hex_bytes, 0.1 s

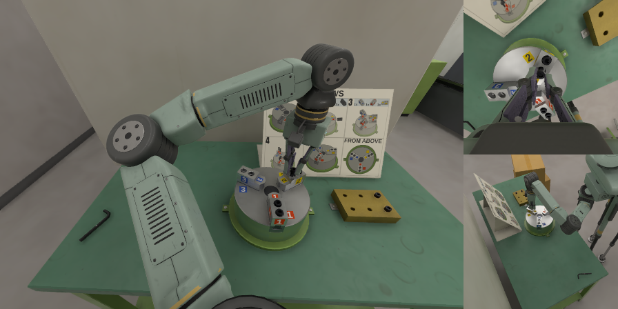R 168 321 347, 0 100 0, 81 0 -59, 14. Base. Camera 485, 0 63 78, 100 0 0

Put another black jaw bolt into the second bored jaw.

800801834800800800ED0800800800
